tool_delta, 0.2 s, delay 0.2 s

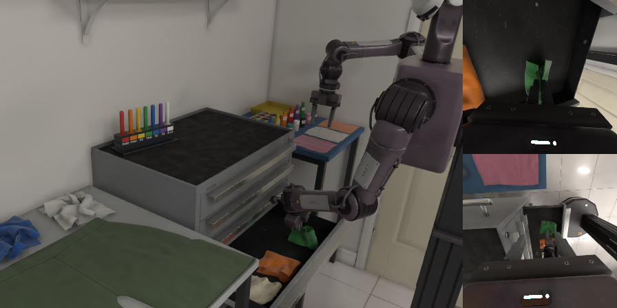R 392 514 1598, -6 99 -9, 86 0 -52, 60. L 322 886 1407, 25 88 39, 49 -47 74, 4. Base. Camera 1545, 3 39 92, 100 -7 0

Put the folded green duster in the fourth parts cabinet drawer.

R500500500 L500472513484500500496 B500500500
